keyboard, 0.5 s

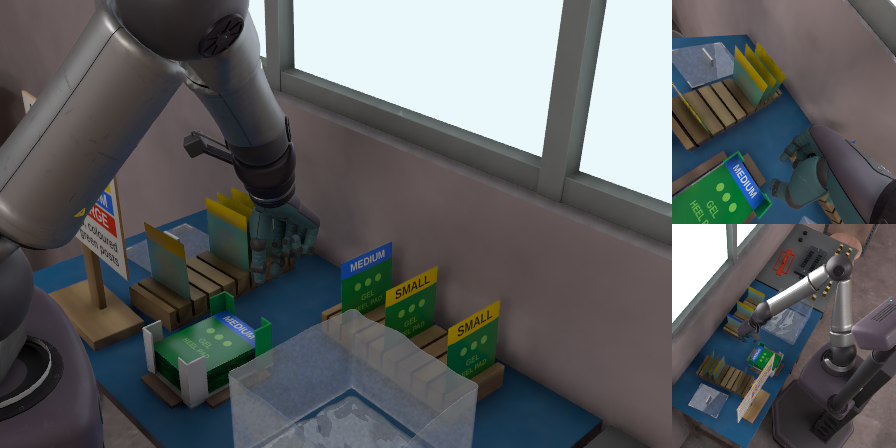R -89 589 947, -16 96 -23, 41 27 87, 15, tips 15 25 124, 15 68 126, 7 43 74, -10 40 66, -21 39 60. Base. Camera 707, 0 48 88, 100 -1 0

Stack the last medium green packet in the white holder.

> d42 r24 w11 i5 q20
